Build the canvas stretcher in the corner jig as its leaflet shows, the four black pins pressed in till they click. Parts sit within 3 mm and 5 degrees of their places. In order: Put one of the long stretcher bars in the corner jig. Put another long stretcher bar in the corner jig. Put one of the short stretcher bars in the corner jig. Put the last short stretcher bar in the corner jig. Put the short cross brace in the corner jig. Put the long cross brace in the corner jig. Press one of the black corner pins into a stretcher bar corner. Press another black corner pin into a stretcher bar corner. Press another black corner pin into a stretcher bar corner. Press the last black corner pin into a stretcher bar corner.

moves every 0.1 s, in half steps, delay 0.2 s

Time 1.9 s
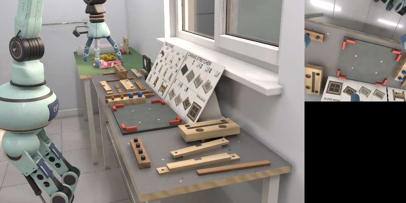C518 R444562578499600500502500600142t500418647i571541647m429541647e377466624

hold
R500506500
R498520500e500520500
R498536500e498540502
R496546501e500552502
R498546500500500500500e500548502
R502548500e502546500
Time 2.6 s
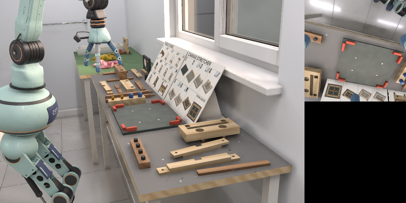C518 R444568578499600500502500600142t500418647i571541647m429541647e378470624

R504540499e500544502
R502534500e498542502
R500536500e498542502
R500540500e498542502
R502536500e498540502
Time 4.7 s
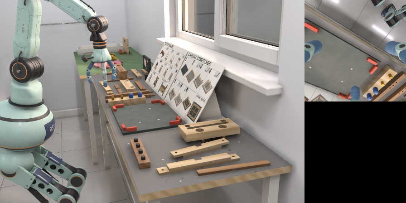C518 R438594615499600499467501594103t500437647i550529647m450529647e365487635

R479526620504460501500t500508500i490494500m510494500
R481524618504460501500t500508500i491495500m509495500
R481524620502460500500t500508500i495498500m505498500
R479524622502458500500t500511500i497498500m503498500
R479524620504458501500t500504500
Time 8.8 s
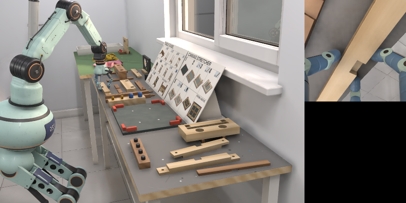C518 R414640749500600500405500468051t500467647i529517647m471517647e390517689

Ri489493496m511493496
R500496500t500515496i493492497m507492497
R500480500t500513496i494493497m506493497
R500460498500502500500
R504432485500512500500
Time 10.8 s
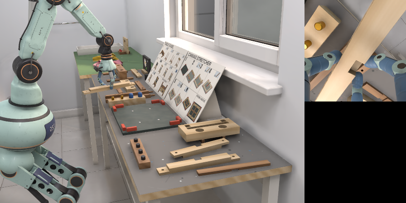C518 R434620684500600501458499591034t500468646i516514643m484514643e384495648

R532500402498566500500
R532500402498568500500
R532500400498568500500
R534500400498568500500
R535500396498568500500t500513496i496491498m503491498
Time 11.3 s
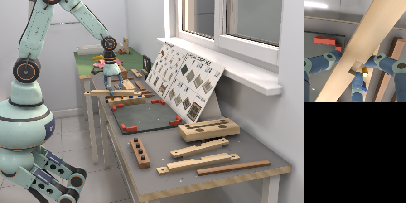C518 R443620658500600501520499598034t500468646i516514643m484514643e384494641

R535500394498568498500
R535500390498566498500
R538500385498566500500i495493497m506493497
R539506389500564500500
R536516398498558500500
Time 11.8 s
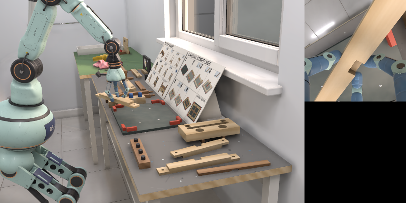C518 R452620629500600501575499567034t500468646i516514644m483513644e389496633

R522532432498542500500
R510544470498524500500
R503532492498512498500
hold
hold
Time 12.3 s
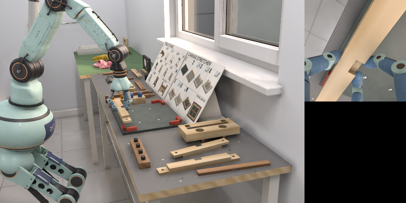C518 R459626608500600501596500527034t500468646i516514644m484514644e398503625

hold
R506510515498498502500
R511518531499498504500
R511520535499498504500
R508520529499498504500
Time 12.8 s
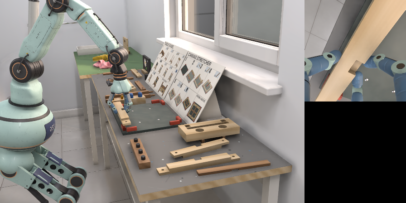C518 R459629609500600500597500526033t500468646i516514644m484514644e400504626

R507518519
R503516508
R500514500
R498514498
R498512500
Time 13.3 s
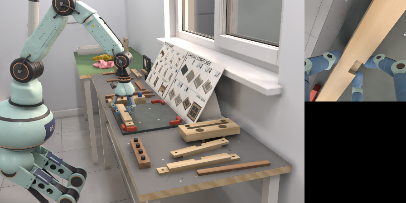C518 R461634615497600499596503527033t500468646i516514644m484514644e404507627

R498510500
R500506500
hold
hold
R500500500t500507498i498496499m502496499
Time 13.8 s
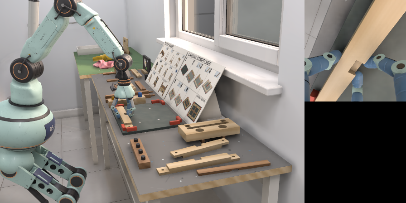C518 R461637615497600499596503527033t500468646i516514644m484514644e406508627

Rt500500499i499500500m501500500
Rt500498500i502501500m498501500
Rt500496500i504502500m496502500
Rt500494500i512504501m488505501
Rt500494500i514504502m486504502
Rt500499500
R500494500t500502500i506501501
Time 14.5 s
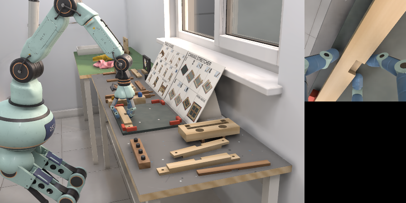C518 R461637615497600499596503527048t500462646i523517645m477517644e406508627

R500472500i503500501m497500501
R499446496500498500500
R500424472500486500500t500501500
R502420443500470500500
R505446412502456500500
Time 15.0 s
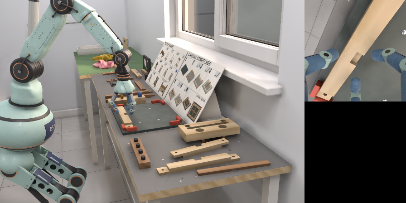C518 R461629614497600499596503529058t500462646i532519646m468519646e402505628

R508476390500446500500
R507496380500440500500
R507500378500436498500
R507500380500434498500
R507500380500436498500
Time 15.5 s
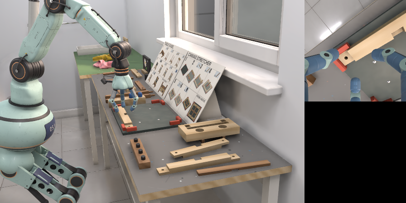C518 R462619587498600499573502569058t500463646i532519646m468519646e399504620

R507502380500436498500
R507502380498438498500
R507500384498444500500
R507500394498452500500
R506500414500466498500
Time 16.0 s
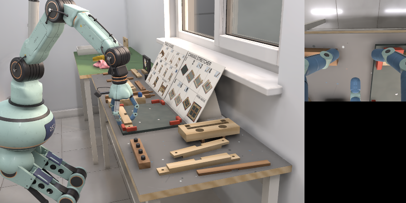C518 R464619555500600500522500598058t500463646i532519646m468519646e403513604

R503500439500480498500
R501500467
R501500492498498500500
hold
hold
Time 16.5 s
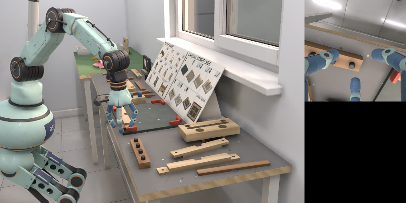C518 R465619538500600501500499600058t500463646i532519646m468519646e406522593

hold
B501498501
B503494503
B505490506
B507485508
B510481510
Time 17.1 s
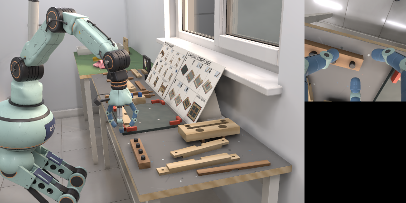C518 R465619538500600500499500600058t500463646i532519646m468519646e406522592

R500502498 B512478512
B513475515
B515471516
B516468517
B517466519
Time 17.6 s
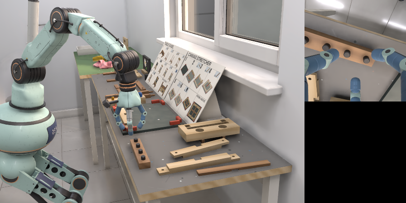C518 R475619532500600500495500600058t500463646i532519646m468519646e414522584

B519465520
B520464521
B520463521
B519462521
B519462521
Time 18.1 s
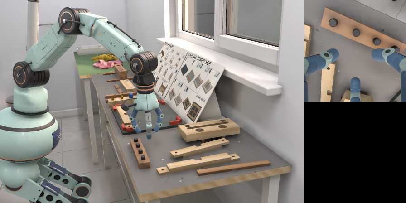C518 R492619522500600500488500599058t500463646i532519646m468519646e427522570

B519463521
B519464520
B519465520
B518467519
B516470517
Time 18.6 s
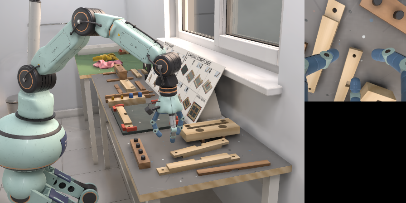C518 R511619513500600500480500598058t500463646i532519646m468519646e442522555

B514473515
B512476513
B510479512
B509483510
B507486508
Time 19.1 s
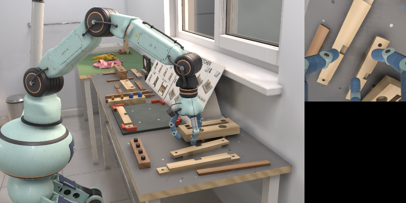C518 R527619507500600500474500597058t500463646i532519646m468519646e456522545

B505490505
hold
hold
hold
hold
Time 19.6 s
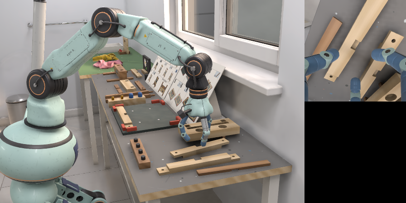C518 R533619505500600500472500596058t500463646i532519646m468519646e461522541

hold
R500518498
R499538496
R499558494
R499568494500502500500
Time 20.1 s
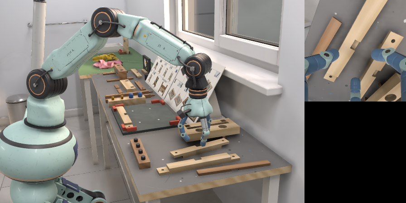C518 R533620505500600500472500596058t500463646i532519646m468519646e461522541

R497564496
R498554498
R500542500
R500528500
R500514500
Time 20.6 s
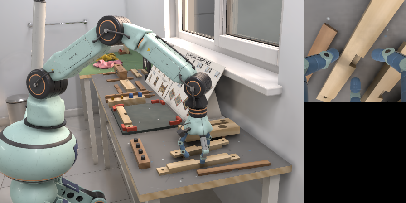C518 R532636504499600500473500596058t500463646i532519646m468519646e465529539

hold
hold
R500500500
Rt500506500i495497500m505497500
Rt500512500i490494500m510494500
Rt500501500i499499500m501499500
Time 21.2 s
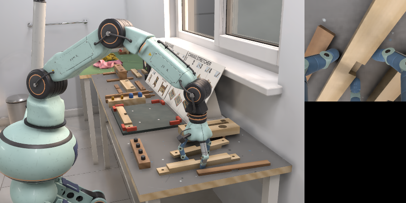C518 R532640504500600500473500596058t500463646i532519646m468519646e466531538

Rt500504498i495496498m505496498
Rt500508497i491493496m509493496
Rt500512496i487491495m513491495
Rt500512496i490493496m510493496
Rt500515495i493492497m507492497
R500496500t500516495i497492498m503492498
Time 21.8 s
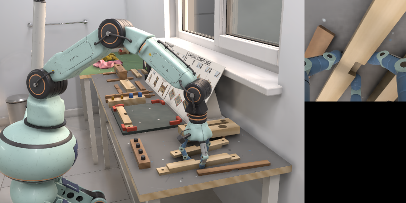C518 R532640504500600500473500596040t500468646i521515645m478515645e466531538

R500480500t500515496i498491499m502491499
R498458502t500513496i498490498m502490498
R494430513500494500500
R486412530500486500500i499489498m501489498
R471426565500474500500i493493496m507493496
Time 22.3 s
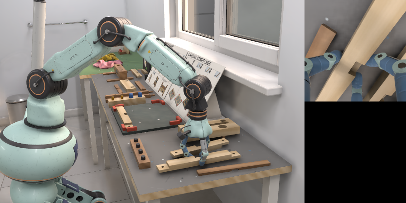C518 R532636504500600500473500596036t500468647i518514645m481514644e465529539

R457454595500466500500
R452478612500462500500
R448494617500460502500
R448500619500456502500
R453502620500454502500i496492498m504492498
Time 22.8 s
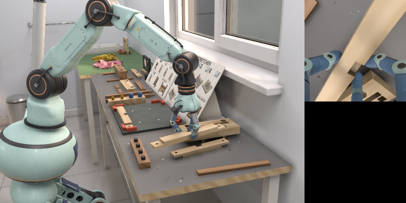C518 R524620523501600500450501587035t500468647i517514644m483514644e454512551

R455500624500454500500
R462500625500454500500
R467500624502452502500
R474502627502452502500
R480500628500452500500
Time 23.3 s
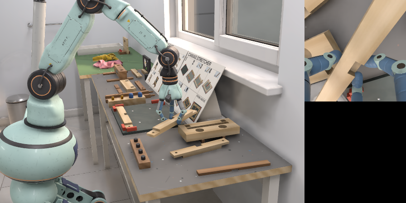C518 R512620556501600499419501558034t500468647i517514644m483514644e444502566

R484500630500454500500
R489500631502454502500t500514495i497491497m503491497
R495500630502454502500
R497500630502456502500
R498502628502460500500
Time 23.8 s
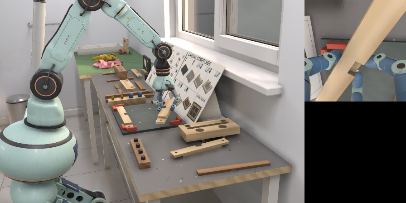C518 R507620591501600499402501517034t500468647i517514644m483514644e441501577

R499514619502464500500
R501526605502468500500
R502542566502476500500
R502550530502486500500
R501534506502494500500i498490497m502491497
